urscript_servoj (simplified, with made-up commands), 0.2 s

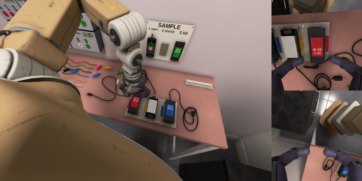R joints 135 36 -112 132 -70 30 55, 291 -235 206, 0 0 -100, -64 77 0, 27, tips 0 -22 130, 0 21 130. L joints 111 39 -113 139 -70 -1 124, 284 243 86, 7 -3 -100, -45 89 -6, 55, tips 0 36 135, 0 -35 135. Torso joints 601. Base. Head 42 54. Camera 71 49 524, 43 39 -81, 67 -74 0
right: servoj([2.3607, 0.6208, -1.9596, 2.2994, -1.2153, 0.5274, 0.9598])
right: rq_move(200)
right: set_thumb([0.000, -0.022, 0.130])
right: set_index([0.000, 0.021, 0.130])
left: servoj([1.9340, 0.6770, -1.9735, 2.4227, -1.2302, -0.0164, 2.1704])
left: rq_move(144)
left: set_thumb([0.000, 0.036, 0.135])
left: set_index([0.000, -0.035, 0.135])
set_torso([0.601])
set_base([0.000, 0.000, 0.0000])
set_head([0.7330, 0.9423])

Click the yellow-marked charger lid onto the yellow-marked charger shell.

right: servoj([2.3615, 0.6225, -1.9593, 2.3021, -1.2152, 0.5272, 0.9607])
right: rq_move(201)
left: servoj([1.9336, 0.6755, -1.9735, 2.4235, -1.2303, -0.0172, 2.1723])
left: set_index([0.000, -0.036, 0.135])
set_base([-0.001, -0.003, 0.0116])
